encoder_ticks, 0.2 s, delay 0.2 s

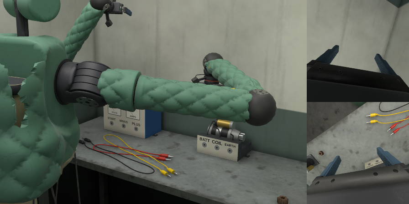R joints 52 80 -48 115 -89 101 -116, 603 -536 293, -13 2 -99, 50 86 -4, 110. L joints 69 7 -36 109 5 -102 37, 848 -18 674, 95 -2 -32, 2 100 0, 110. Torso joints 821. Base. Camera -1237 -912 867, 91 31 -28, 32 -95 0
2636,2960,1501,3359,1033,3200,723,110,2833,2131,1641,3293,2106,887,2471,110,821,0,0,2048

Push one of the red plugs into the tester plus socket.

2717,2855,1352,3333,968,3207,974,110,2834,2131,1641,3294,2106,886,2471,110,820,0,0,2048
